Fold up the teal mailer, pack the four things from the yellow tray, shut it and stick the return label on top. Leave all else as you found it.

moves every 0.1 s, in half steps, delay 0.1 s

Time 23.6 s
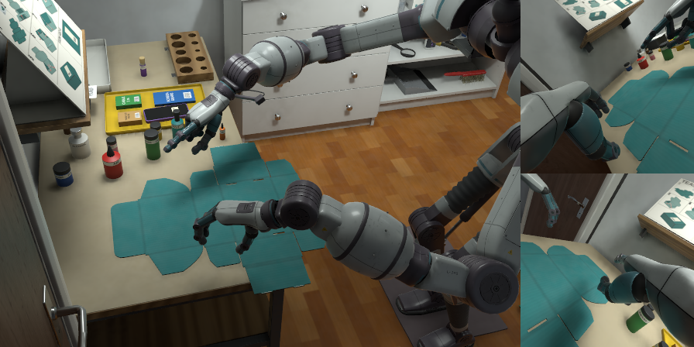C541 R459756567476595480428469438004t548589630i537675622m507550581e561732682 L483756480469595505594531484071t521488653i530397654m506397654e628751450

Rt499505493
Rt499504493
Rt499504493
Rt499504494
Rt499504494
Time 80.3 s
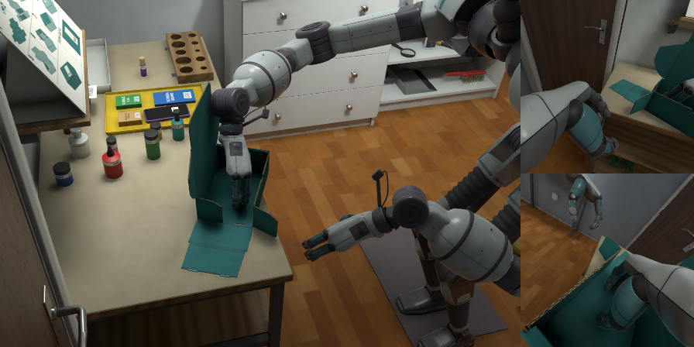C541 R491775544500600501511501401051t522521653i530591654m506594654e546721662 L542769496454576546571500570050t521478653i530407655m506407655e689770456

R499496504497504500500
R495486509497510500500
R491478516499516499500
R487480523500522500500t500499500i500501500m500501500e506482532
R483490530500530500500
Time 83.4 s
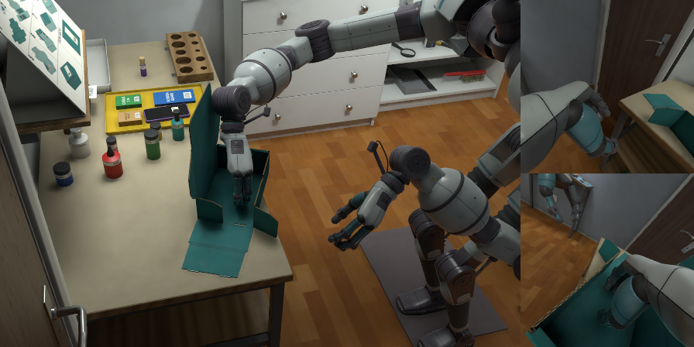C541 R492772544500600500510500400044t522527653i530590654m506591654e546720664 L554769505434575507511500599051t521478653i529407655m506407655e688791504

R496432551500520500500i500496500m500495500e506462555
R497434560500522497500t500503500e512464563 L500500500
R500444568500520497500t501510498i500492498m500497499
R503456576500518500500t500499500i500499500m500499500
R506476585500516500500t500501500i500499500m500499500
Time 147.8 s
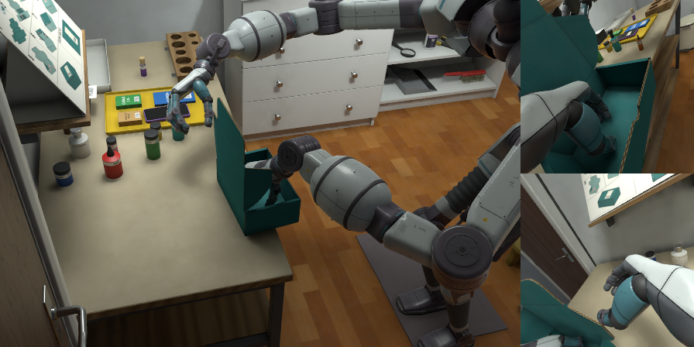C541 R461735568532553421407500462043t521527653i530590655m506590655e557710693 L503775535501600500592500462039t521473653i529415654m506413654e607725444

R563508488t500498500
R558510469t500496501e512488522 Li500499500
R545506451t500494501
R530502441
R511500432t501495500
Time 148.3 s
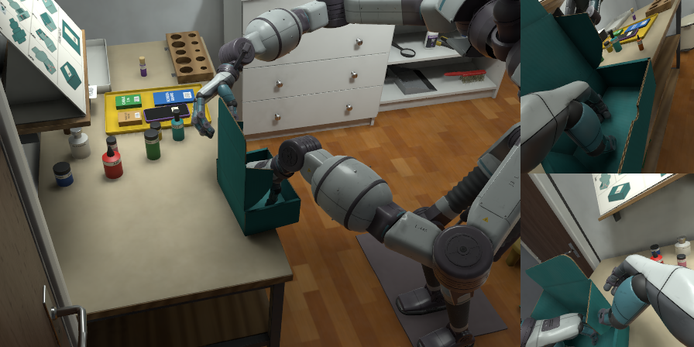C541 R477736564532553421407499462043t521527653i530590655m506590655e562708701 L503775535500600500593500462038t521472653i529415654m506413654e607725444

R495498435 Lt501496500
R491500456t502499500
R494504483
R496502499500502500500t502502500
hold
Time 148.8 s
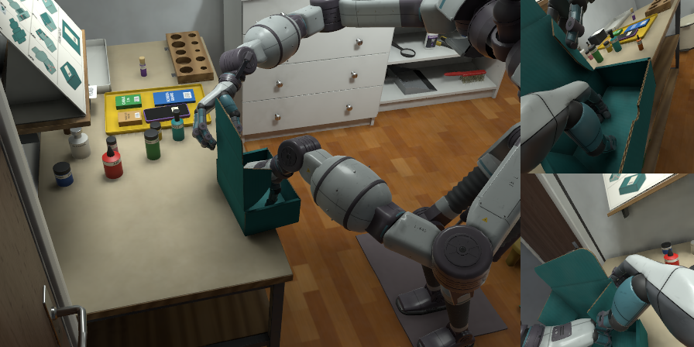C541 R479735552533553422408500461048t521522653i530590655m506590654e557709694 L503775535501600500592499462038t521472653i529415654m506413654e607725444

Rt502503500
Lt501497500
Rt501500500i500498500m500498500
R496504496i500495500m500495500
R495504493t500499500
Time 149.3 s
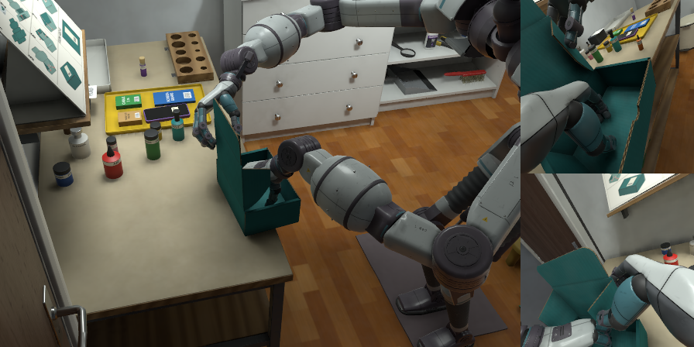C541 R479735552532553421407500462046t521524653i530590655m506590654e557709694 L503775535501600500592499462038t521472653i529415654m506413654e607725444

Ri500495500m500495500
R497504494i500495500m500495500
R498504493i500495500m500495500
R497504492i500495500m500495500
R497504492i500495500m500495500
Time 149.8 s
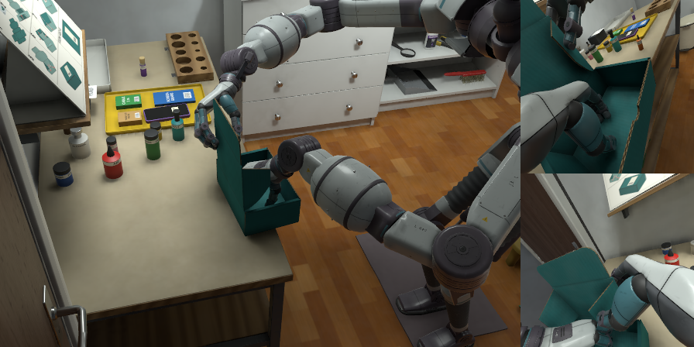C541 R479735551532553421407500462039t521523653i530582655m506582655e557709694 L503775535501600500592499462038t521472653i529415654m506413654e607725444

R495504493i500495500m500495500
R497504494i500495500m500495500
R497504494i501500500m500495500
R498504493t501503500i500499500m499500500
R497504492t502517497i500492497m500497498
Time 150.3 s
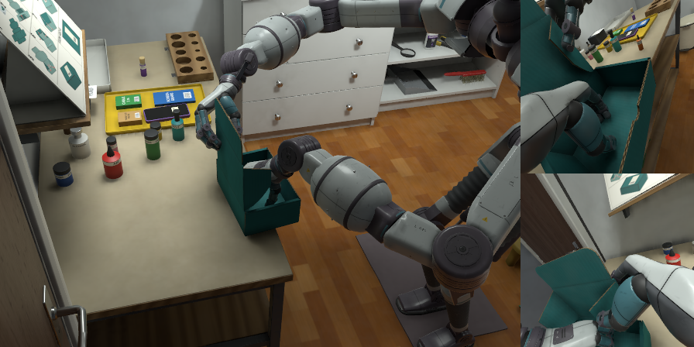C541 R479735550532553421407500462033t520522653i530576655m506575655e556709693 L503775535501600500592499462038t521472653i529415654m506413654e607725444

R497504492t503530493i499483494m500493496
R498504493t504536490i499478492m501489495
Rt502525492i499482492
Rt501517495i500480492m500490497
Rt502518494i500479492m500490497
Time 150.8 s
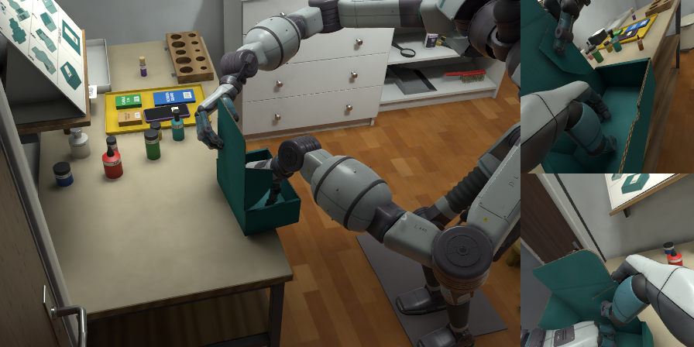C541 R479735548532553421407500462005t522544649i529568652m506569652e556709692 L503775535500600500592500462038t521472653i529415654m506413654e607725444

Rt502519494m500489497
Rt501522492i496479491m501489496
R498506496i496480491
hold
hold
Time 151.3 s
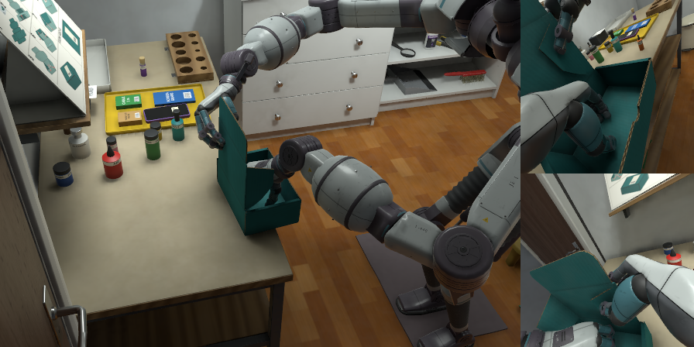C541 R479735549532553421407500463004t523541651i535564653m506566653e556709692 L503774535499600500593500462038t520473653i529415654m506413654e608725444

Rt500523492i493482491
Rt500511497i495491496m500496498
Rt500500499i500501500m500501500
Rt500499500
Ri502500500
Rt500499500i501500499m500500499
Rt500498500i500502500m500502500
Rt500494501i500507500m500508501
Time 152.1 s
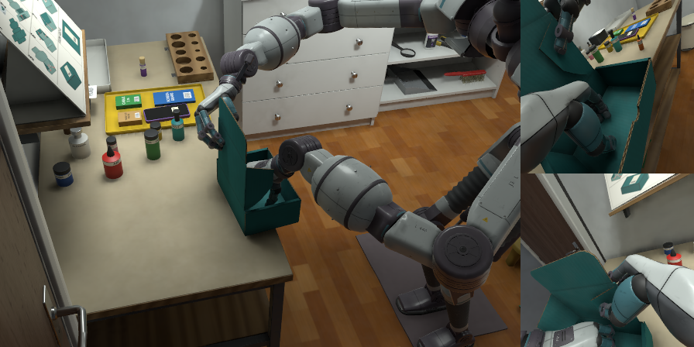C541 R479735549532553421407500462009t523539651i537567654m507568653e556709692 L503774535500600500593500462038t521472653i529415654m506413654e607725444

Rt499489502i497516501m500517501
Rt499484502i494522500m500519500
Rt499482501i495521500m499516500
Rt500484500i496510500m499508500
Ri498502501
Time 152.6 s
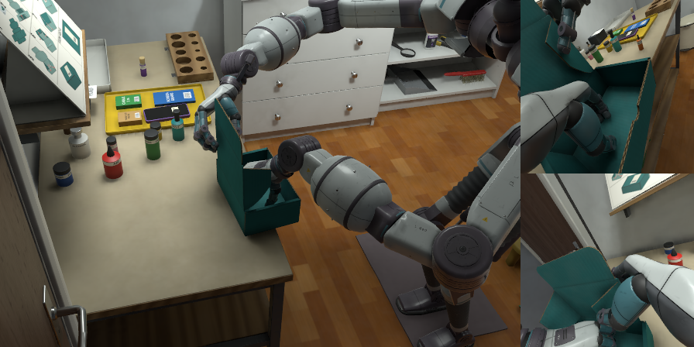C541 R480735548532553421407500462046t521522653i532589654m506588654e556709692 L503775535501600500592499462038t521472653i529414654m506413654e607725444

R496504507i499498501m500500501
R497504519t500499500e506492514
R497504530t500502500
R496504537t500505500
R496508545t500506500
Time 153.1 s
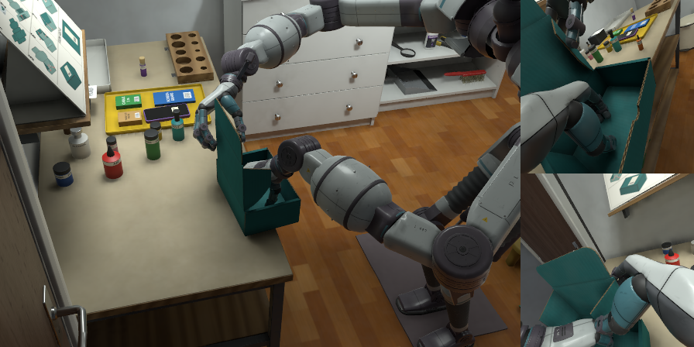C541 R480735552532553421407500462058t521512653i530591655m506591655e557708695 L503775535501600500592499462038t521472653i529414654m506413654e607725444

R494506551t500507501
R485504554
R477504552t500502500
R476504541t500504500
Rt500503499i500498499m500499499
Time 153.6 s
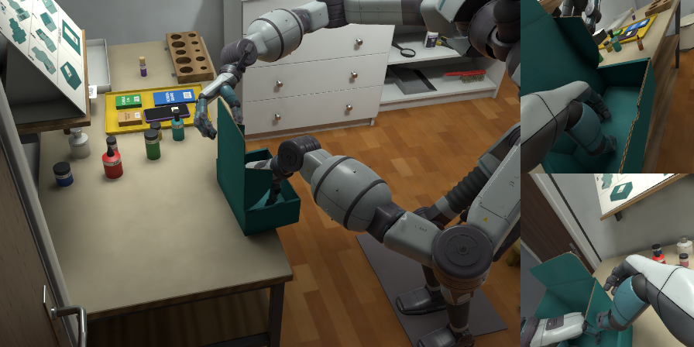C541 R478735565532553421407500462051t522520654i530591655m506590655e563709701 L503775535501600500592499462038t521472653i529414654m506413654e607725444

Rt501513498i499492498m500496498
Rt500502500i499500500m500500499
Rt500502500i499500500m500500501
Rt499497501i500504501m500502501
R490502507t499497500i501504500m500503500 L500524497
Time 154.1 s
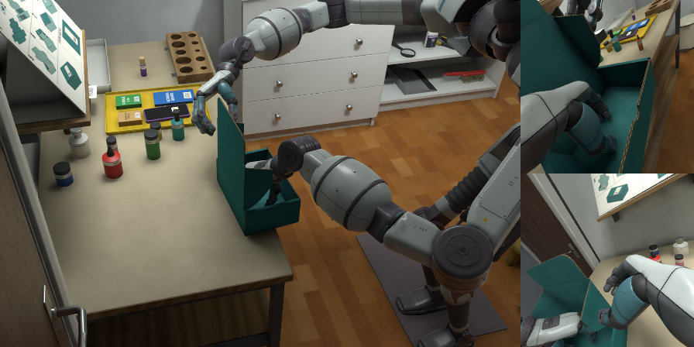C541 R477735567532553421407500462042t522527653i529588654m506589654e563709702 L503775535501600500592499462038t521472653i529414654m506413654e607725444

R477500536t500494500i501507500m500506500e506492511 L501506499t501502500i500494501m500495500
R464500565t500491500i500510500m500509500 L503480500t500510501i500487501m500489501
R462496577502494504500t500489500i500511500m500511500 L506448503t500515501i500484501m500485501
R469496572505486510500t500488500i500511500m500511500 L512422508500504503500t500513500i500488500m500489500e492462488
R478496559509474519500t500492500m500508500 L522412512497510503500e489454485
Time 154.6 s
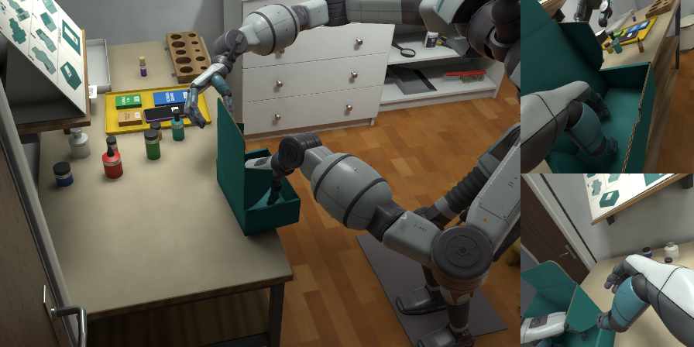C541 R470735580533554423409498460064t521516653i530600654m506600654e565709704 L504768536500600500592500462061t521482654i529401655m506400655e607721442

R486498547512464528500 L533412517494516503500e491454483
R493504537516454533500 L551430528490532505500m500499500
R496502534518448536500 L565450536486548509500
R498502531519446539500 L572476540485558511500
R501502531519446539500e464480462 L572496540486564512500
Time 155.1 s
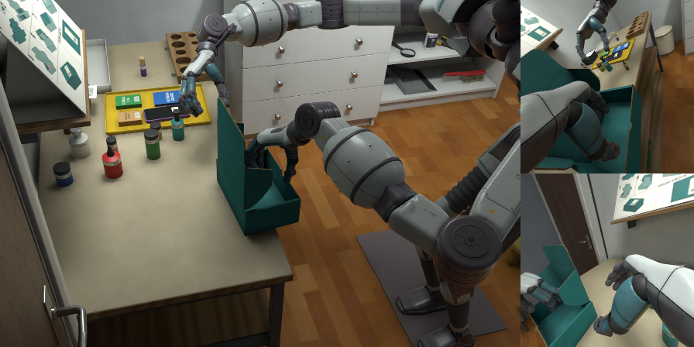C541 R468736593540573445433483428076t521510653i530606654m506606654e559710697 L516749542492599492578501437070t521487653i530397655m506397654e607712437

R501502531520446540500e466474466 L567512540489568512500
R503502532521446539500e469472469 L558524537492566512500
R503504532521446539500e472476471 L545540531493558510500
R503504532520446537500e476474475 L529554521495548509500
R504504534520446537500 L507570510497532506500
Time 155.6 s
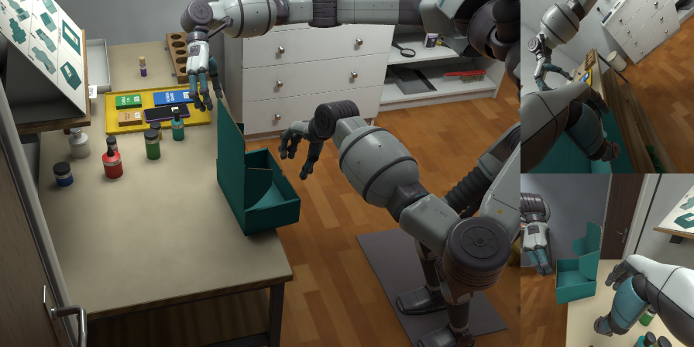C541 R468737603528593476481481404076t521510653i530606654m506606654e552704690 L530755551475597492533500406070t521487653i530397655m506397654e609712435

R504504534520446540500 L489576500499518501500
R507506534520446540500 L479574494
R507504531520450535500 L474560490
R504502520514470521500 L471534487500502500500
L468512484e492494503
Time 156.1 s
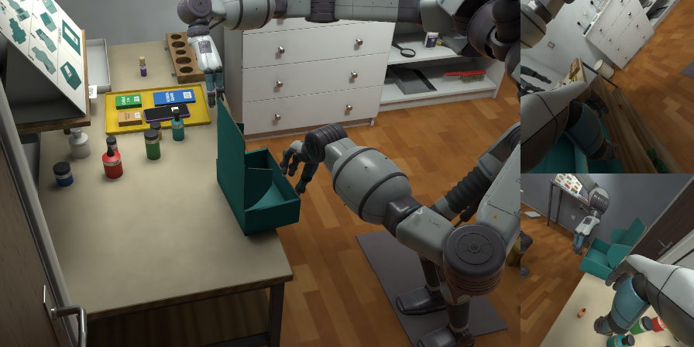C541 R468738612503600497527497404076t521510653i530606654m506606654e551700690 L527771550473596494521500402070t521487653i529397655m506397654e610718437

L460500482501504501500
L453500481501506501500
R500502500500500500500 L448500479500508500500
L447500478500508500500
L448500477500508500500
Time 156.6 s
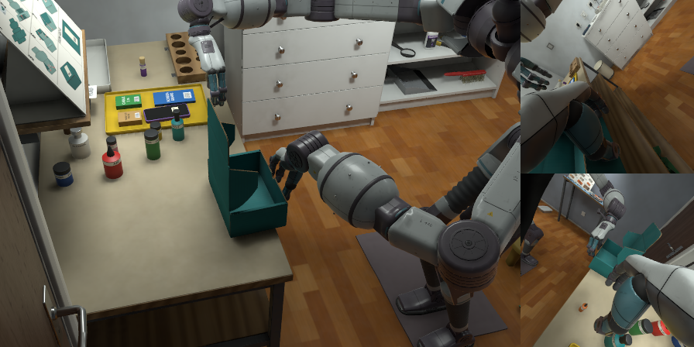C541 R468738613500600500532500405076t521510653i530606654m506606654e551699690 L516772546473596495517500401070t522487653i529397655m506397654e607716439

L451502479500508500500
L455500481500506500500
L470496483e486490506
L502480486501492499500
L533464484505480494500
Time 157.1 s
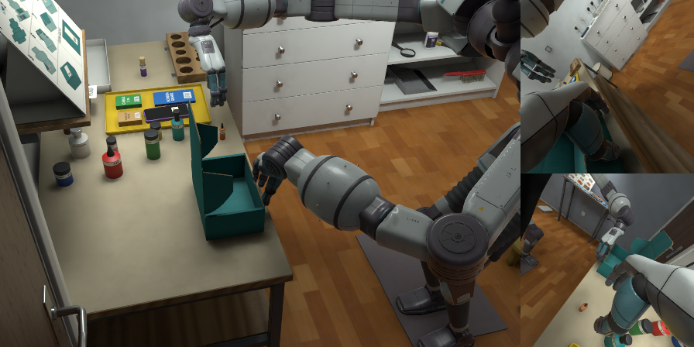C541 R468738613500600500532500405076t521510653i530606654m506606654e551699690 L504772541473596498511500401070t522487653i530397655m506397654e602715443

L544446467511462488500
L539436449513448482500
L533432435516440480500
L531436428519436479500e564464445
L531442417518438484500
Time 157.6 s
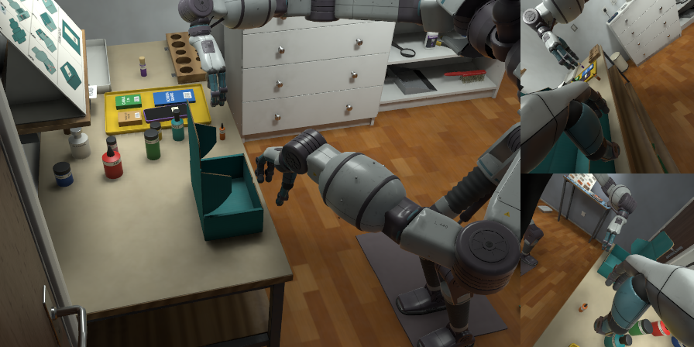C541 R468738613500600500532500405076t521510653i530606654m506606654e551699690 L514758531485599499546506411070t522487653i530397655m506397654e614710431

L534448407512444490500
L538458394508450494500
L540466382506454500500
L540470377503456503500e608462453
L539470375500456503500e606458459
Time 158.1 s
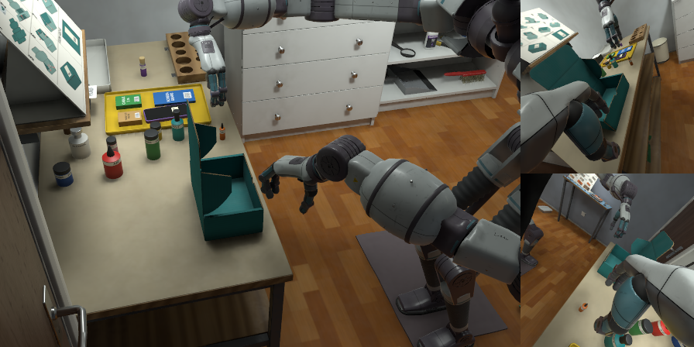C541 R468738613500600500532500405076t521510653i530606654m506606654e551699690 L524744502491600505586510449070t522487653i529397655m506397654e643699414

L539472375500458503500e605462466
L540474377502458504500e604464473
L539470375502458504500e598458479
L536474387500462503500
L523484431499476501500
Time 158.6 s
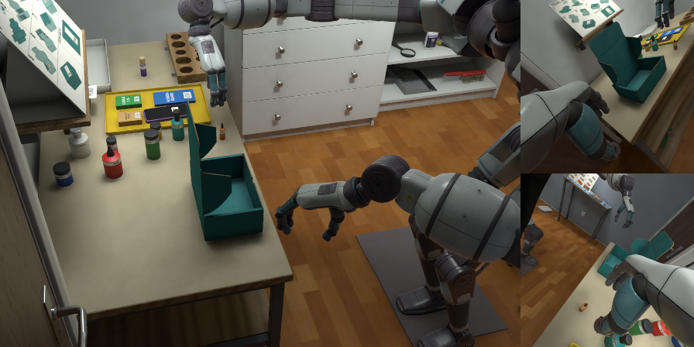C541 R468738613500600500532500405076t521510653i530606654m506606654e551699690 L533737472487599503597513482070t522487653i529397655m506397654e665691408

hold
hold
hold
hold
hold
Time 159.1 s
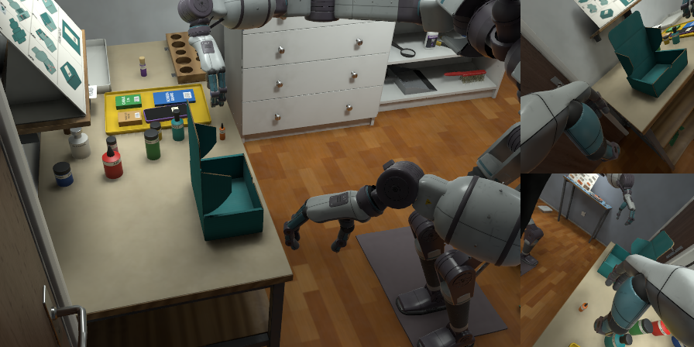C541 R468739613500600500532500405076t521510653i530606654m506606654e551699690 L536735463486599501599514493070t522487653i529397655m506397654e671688407

R503496500 L503500500
R503496500 L504498501
R503496500 L504498501
R503498500
hold
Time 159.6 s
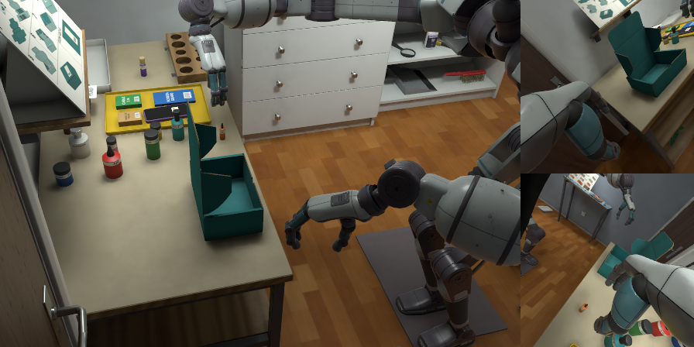C541 R469738613500600500532500405076t521510653i530606654m506606654e551699690 L536735463486599501599514492070t522487653i529397655m506397654e671688407

hold
hold
B502498500
B507492501
B513484502
B518476502
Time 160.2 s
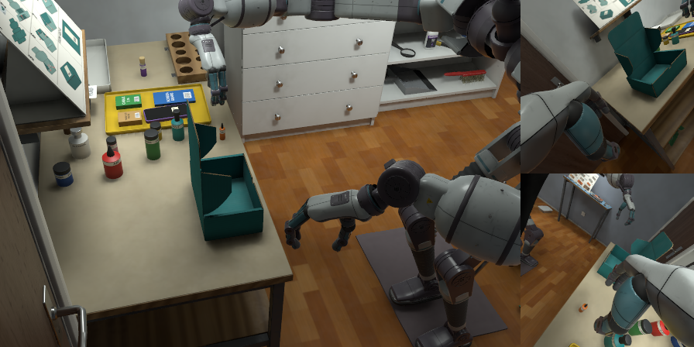C541 R467737614500600500532500405076t521510653i530606654m506606654e548699692 L535735464486599501599514493070t522487653i529397655m506397654e669688409

B523471502
B525468502
B526468503
B524470503
B521474503
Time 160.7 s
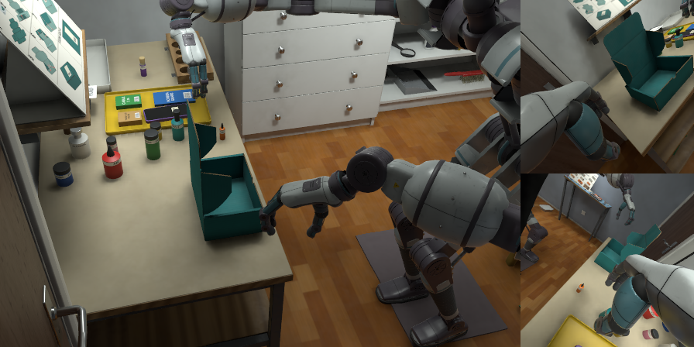C541 R452738624500600500533500405076t521510653i530606654m506606654e534699701 L521735474486599500599514493070t522487653i529397655m506397654e657688419

B515480502
B509488501
hold
hold
hold
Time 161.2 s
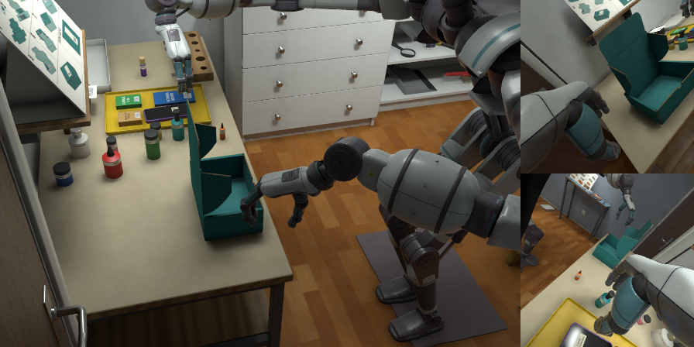C541 R442738629501600500533499406076t521510653i530606654m506606654e524699707 L512735480486599500599514494070t522487653i529397655m506397654e648688426

hold
hold
hold
hold
hold
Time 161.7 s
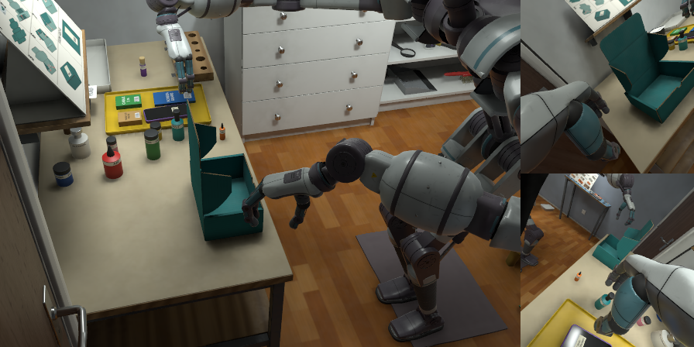C541 R443738629500600500533500406076t521510653i530606654m506606654e524699707 L513735480486599500599514494070t522487653i529397655m506397654e649688425

R479528514
R456558527500502500500
R443576535500504500500
R442574534
R445572533501502501500
